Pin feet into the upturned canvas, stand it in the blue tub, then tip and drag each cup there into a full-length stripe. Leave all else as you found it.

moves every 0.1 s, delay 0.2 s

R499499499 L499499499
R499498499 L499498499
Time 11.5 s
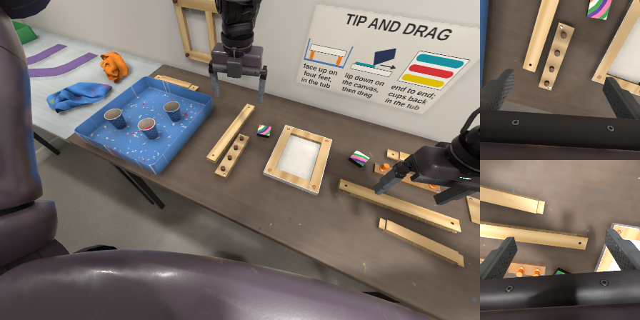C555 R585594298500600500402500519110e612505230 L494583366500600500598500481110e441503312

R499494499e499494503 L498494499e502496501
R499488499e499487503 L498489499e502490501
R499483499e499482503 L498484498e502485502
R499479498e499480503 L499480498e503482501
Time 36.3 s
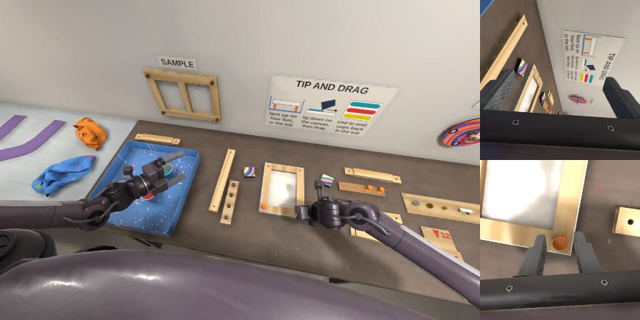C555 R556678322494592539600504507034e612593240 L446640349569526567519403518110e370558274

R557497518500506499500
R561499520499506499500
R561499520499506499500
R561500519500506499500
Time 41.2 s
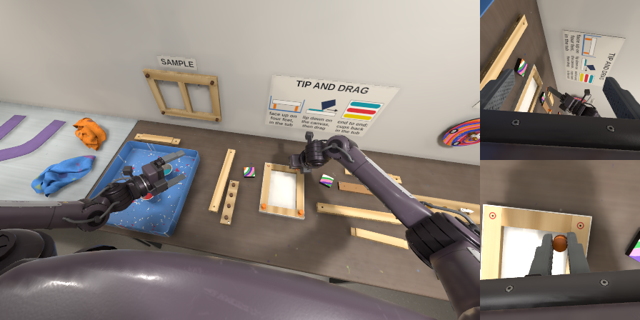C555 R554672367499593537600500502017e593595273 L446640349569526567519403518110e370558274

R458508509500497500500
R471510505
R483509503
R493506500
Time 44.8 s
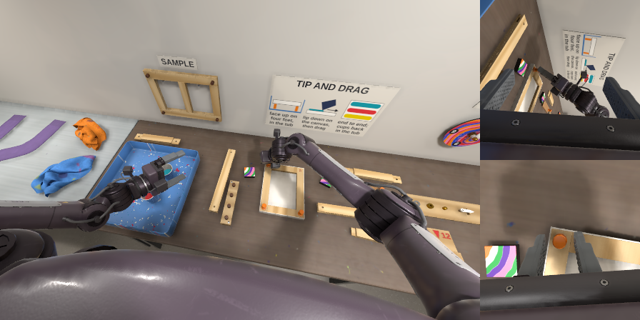C555 R530678377496592539600501507034e571595286 L447640349569526567518403518110e370558273

R556496483499504500500e534499481
R561500482499504500500
R560501482500504500500
R560499483500504500500
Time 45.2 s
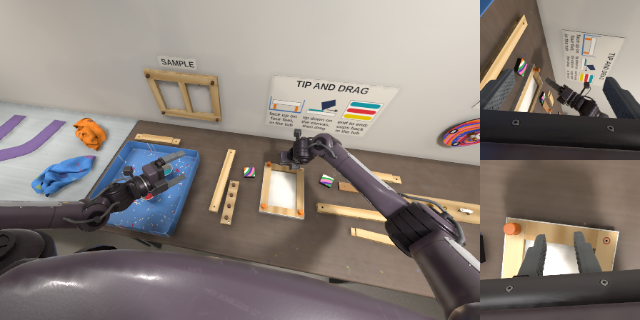C555 R551675372499592538600501502034e585596279 L446641349569526567519403518110e370558274

R560499483500504500500
R560500482500504500500
R560500482500504500500
R561499482500504500500
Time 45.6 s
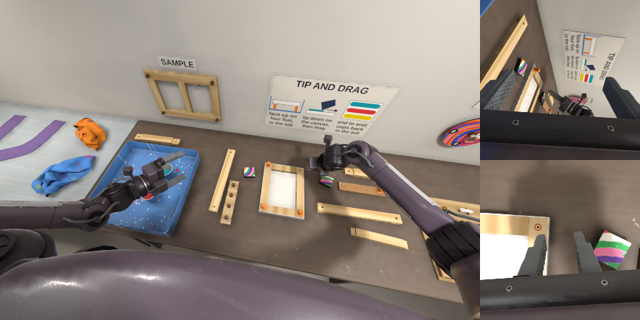C555 R577675365501592538600501496034e599593268 L446641349569526567519403518110e370558274

R561499482500504500500
R560500482499504500500
R560500482499504500500
R560499483500504499500
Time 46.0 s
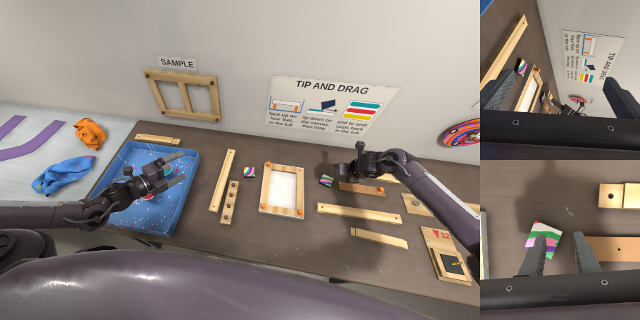C555 R603675357503592538599501490034e608588259 L446641349569526567519403518110e370558274

R560499483500504499500
R558500483500504500500
R553502484500503500500
R540505487
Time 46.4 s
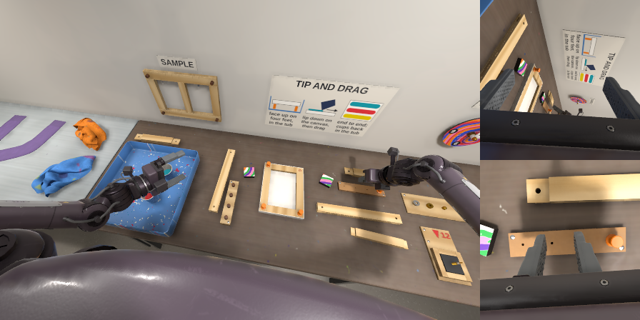C555 R629675350506593537599500484034e613584255 L446640349569526567519403518110e370558274

R526507491500501500500
R512504496
R503500498
R499499498500500499500
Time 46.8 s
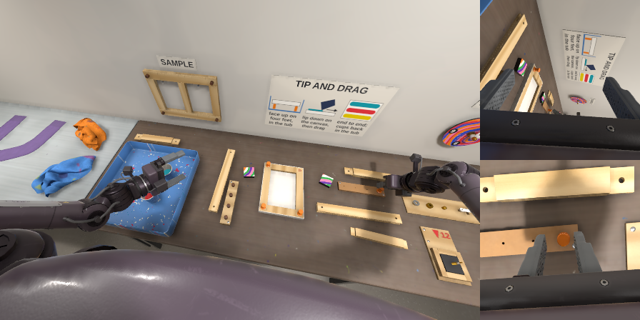C555 R645678345506593537598501481034e613583256 L446640349569526567519403518110e369558274

R499499498
hold
hold
hold
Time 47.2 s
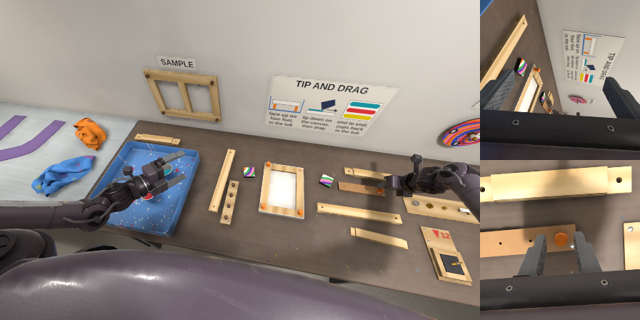C555 R646678345507593537598500481034e613583256 L446640349569526567519403518110e370558274

R499499500
R498499500
hold
hold
hold
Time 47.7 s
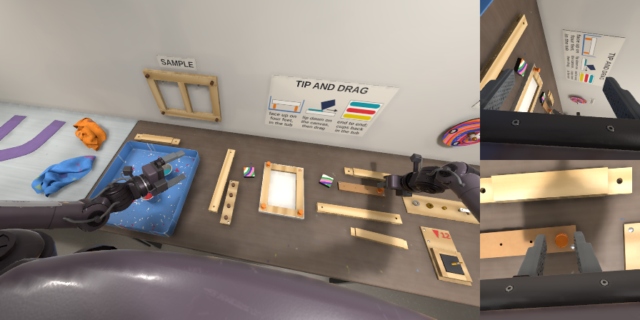C555 R645678346507593537598500481034e613583257 L446640349569526567519403518110e370558274

R500503499
R500508499
R499512499
R499514499
R500511498
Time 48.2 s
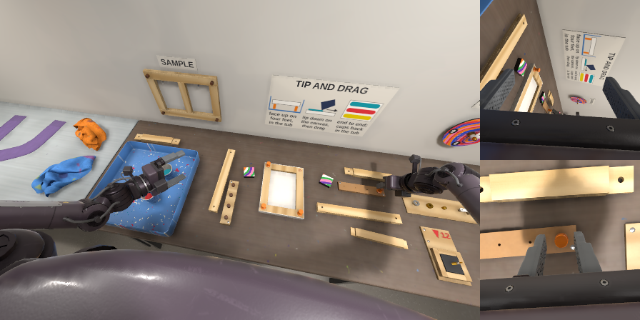C555 R645679346507593537598500481034e612583258 L446640349569526567519403518110e370558274

R500507499500500500466
hold
hold
hold
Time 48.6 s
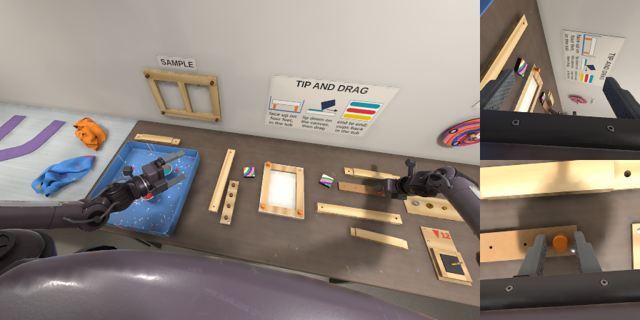C555 R646685346507593537598500481034e610585261 L446640349569526567519403518110e370558274

R499499498
hold
hold
hold
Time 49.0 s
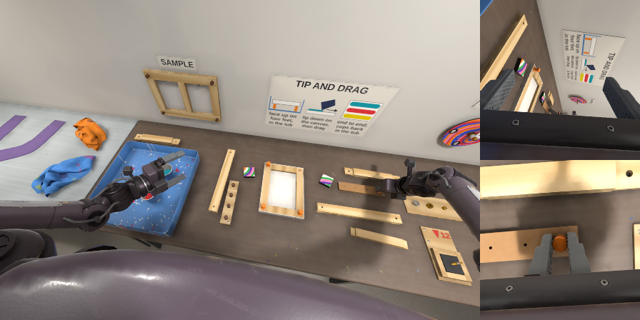C555 R645685346507593537598500481017e609585261 L446640349569526567519403518110e370558274

R499498498
R499494498
R499487499
R494477500
R487470502501499500500
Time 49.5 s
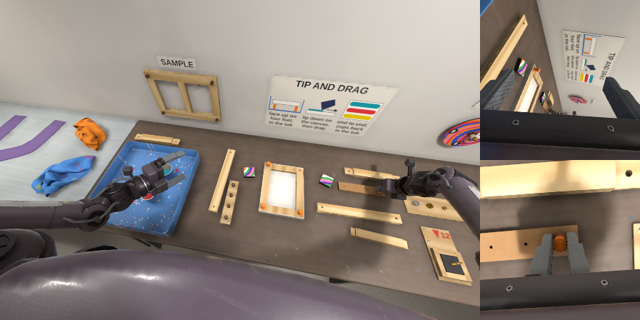C555 R645684345507593537598500481017e610585260 L446641349569526567519403518110e370558274

R470476506500497500500e505499489
R452487511500495500500e499505497
R442496514500494500500
R440498515500494500500
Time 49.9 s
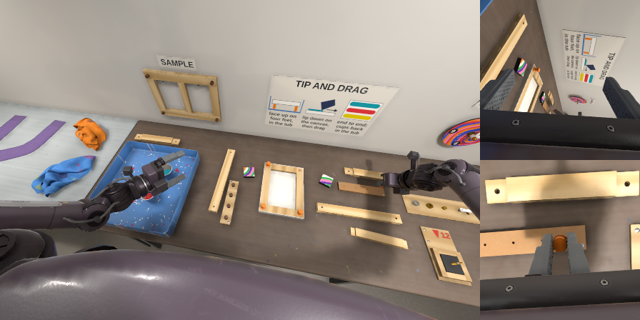C555 R639674347506593537599500483017e614582254 L446640349569526567519403518110e369558274

R438499515500494501500
R439498515500494500500
R440498514500494500500
R440498514500494500500
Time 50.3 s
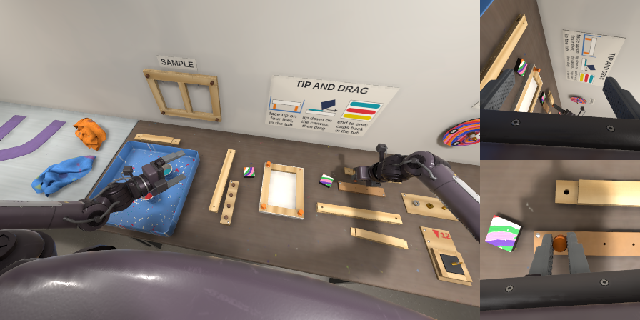C555 R613673354503593537600500492017e612586256 L446641349569526567519403518110e370558274

R439498515500494501500
R440499515500494501500
R446504512500495500500
R455507510501496500500
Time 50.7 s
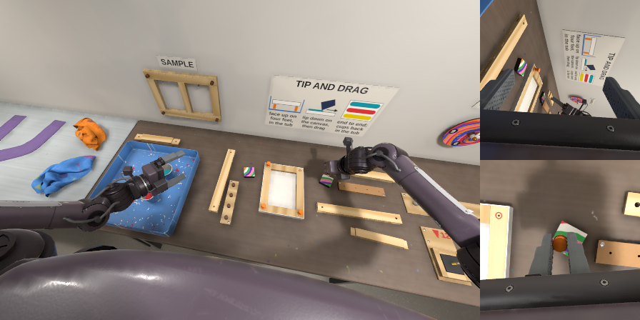C555 R586672361499593537600500501017e605590264 L446640349569526567519403518110e370558274

R469510507
R483510503
R493506500500500500500
hold
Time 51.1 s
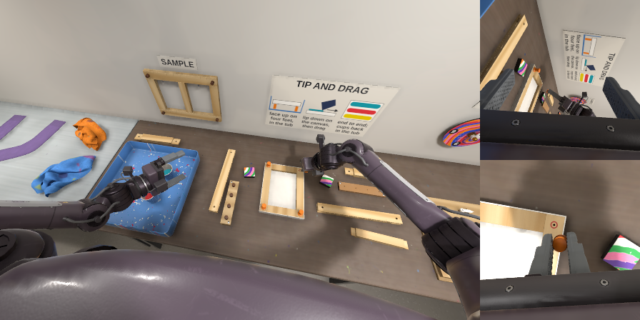C555 R567675366497593538600500507017e597593271 L446641349569526567518403518110e370558274

hold
hold
hold
hold
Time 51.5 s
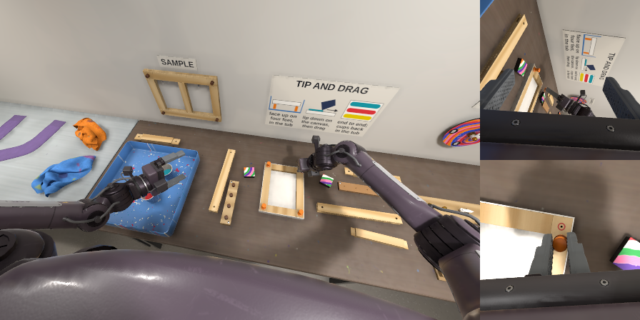C555 R565677367497593537600500507017e595594272 L446641349569526567519403518110e370558274

hold
R502499498
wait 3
R500501508501500500500
R500504516
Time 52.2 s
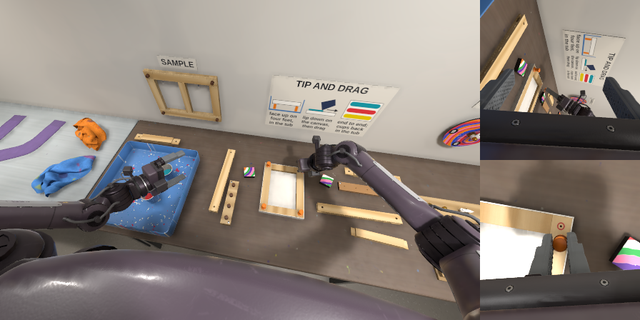C555 R565677366497593537600500507017e596594271 L446641349569526567519403518110e370558274

R500508513501500500500
R501509505
R501506499
hold
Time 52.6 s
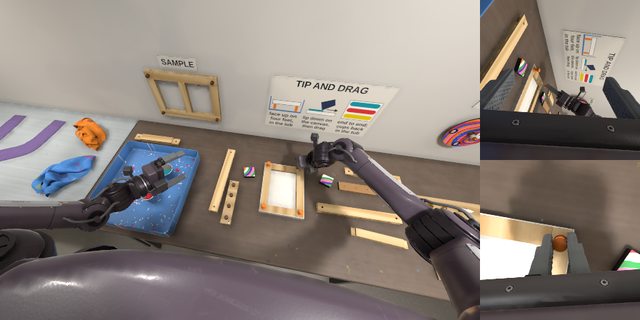C555 R565679371497592538600500507017e592594275 L446641349569526567519403518110e370558274

hold
R501499498
R501500499
R501502499
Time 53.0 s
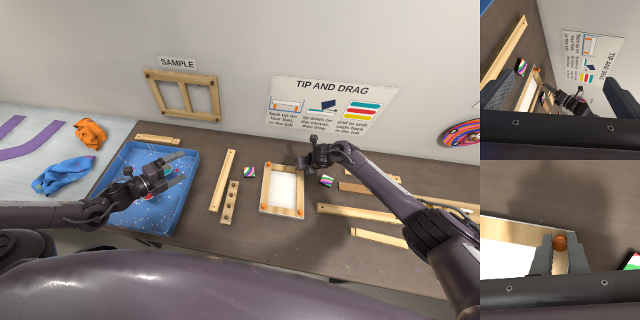C555 R565681372497592539600500507017e591594275 L446640349569526567519403518110e370558274

R501504499
R501507498
R501510498
R501513498
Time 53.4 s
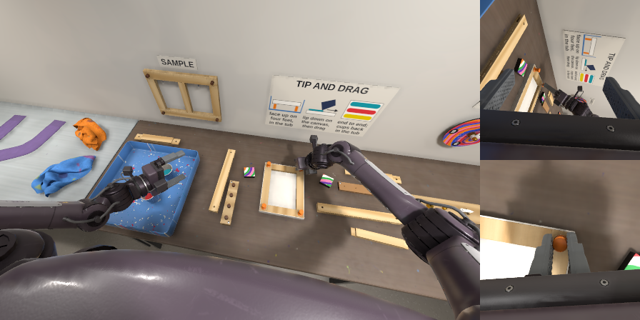C555 R565682372497592539600500507017e591594275 L446641349569526567519403518110e370558274

R501515498
hold
R501511497
hold
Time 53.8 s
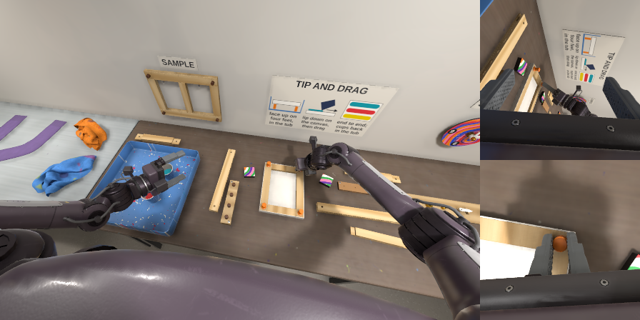C555 R565684373497592540600500507017e590595277 L446641350569526567518403518110e371558276

hold
hold
R501510497499500500517
hold
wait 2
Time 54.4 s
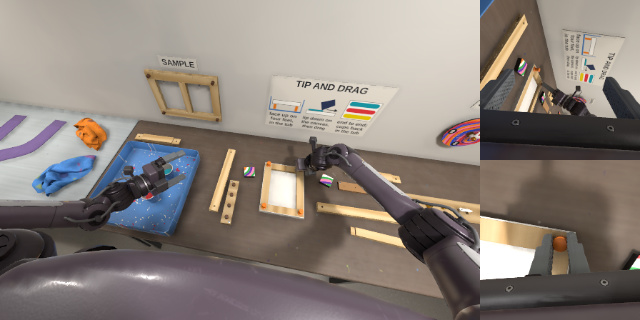C555 R565684373497591540600500507017e590595277 L447641350569526567518403518110e371558276

hold
hold
R500503499
R500494499
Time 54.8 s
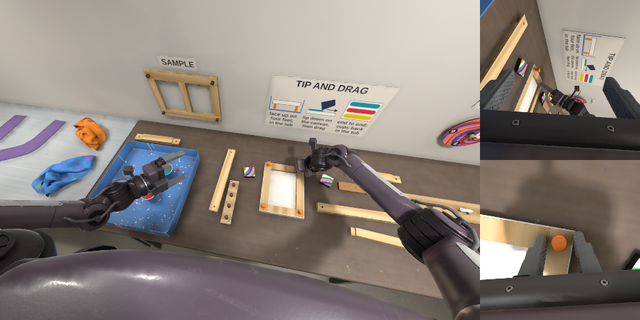C555 R565685372497592539600500507033e590595276 L446641350569526567519403518110e370558275

R500484496500500500506
R499480486500504500500
R496485471501508500509e516506477
R493494457502511500500e517511468
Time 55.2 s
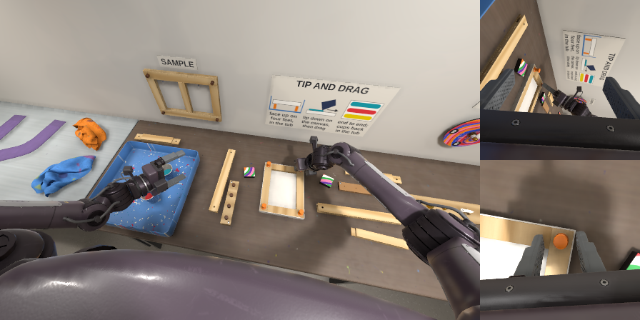C555 R565681370497592539600500506039e591595274 L446641349569526567519403518110e370558273

R492502450502513500506e515511465
R493505454501513500500
R494505464501510500500
R497503480500506500500
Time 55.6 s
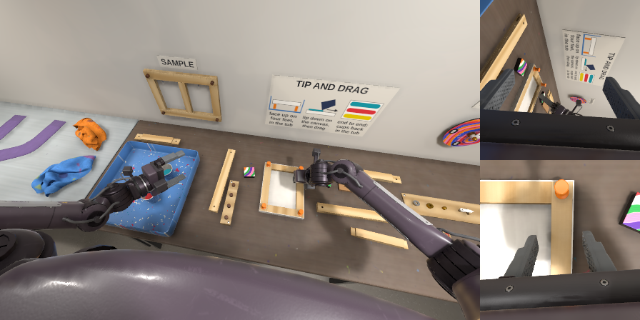C555 R561680352504591541599500489054e599598262 L446640349570526567519403518110e370558274

hold
hold
hold
R500504499
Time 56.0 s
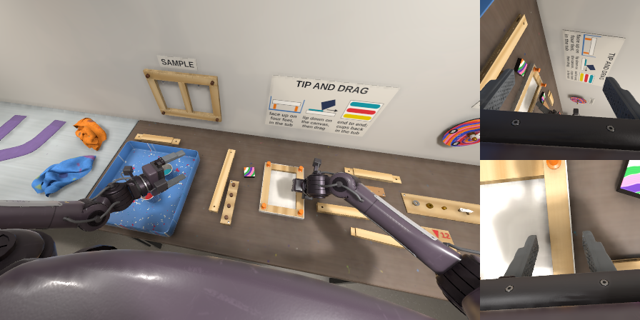C555 R560681345508591540598500481054e602600255 L446641349569526567519403518110e370558274

R500509499
R501513500
R502515500
R501512500
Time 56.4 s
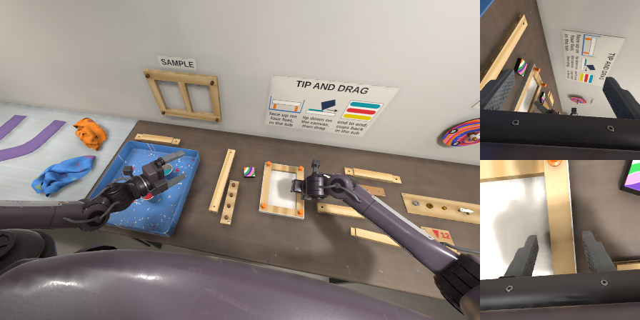C555 R560684345507591540598500481054e601600256 L446641349569526567519403518110e370558274

R500508499501500500460
R500504499501500500460
R501501498500500500460
hold
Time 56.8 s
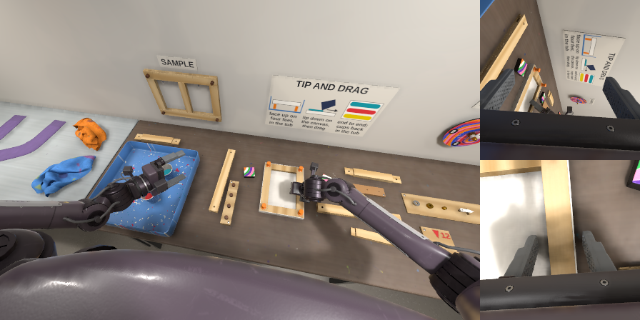C555 R560688346508591541598500481054e600601256 L446641349569526567519403518110e370558274

R501501498500500500460
R500501499500499500464
hold
hold
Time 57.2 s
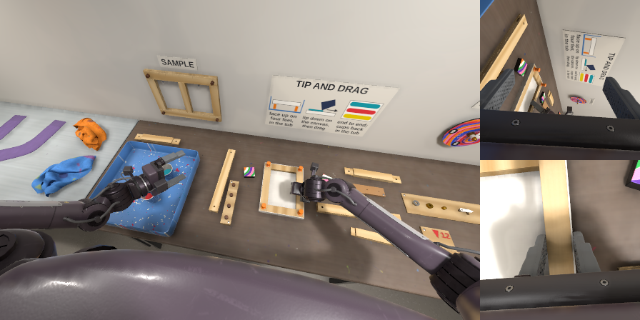C555 R560688346508591541598500481032e600601256 L446641349569526567519403518110e370558274

R500500498
R500494498
R499487499500499501500 L502499498500500500472
R495477503500496502500 L509501497
R489471505500491502500 L518505495501501500460
R481471508500483503500 L533509492502503499460
